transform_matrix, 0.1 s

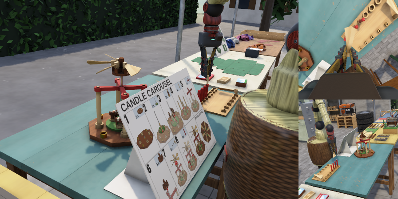R 262 -411 188, -3 4 -100, -91 -41 1, 10. Base. Camera 352 740 500, 13 -92 -38, -99 -16 5
matrix: 0.408 -0.913 -0.029 0.262 -0.912 -0.409 0.042 -0.411 -0.050 0.009 -0.999 0.188; gripper: 0.010
base: 0.000 0.000 0.000

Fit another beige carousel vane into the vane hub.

matrix: 0.244 -0.970 -0.015 0.292 -0.968 -0.244 0.052 -0.383 -0.054 0.002 -0.999 0.203; gripper: 0.000
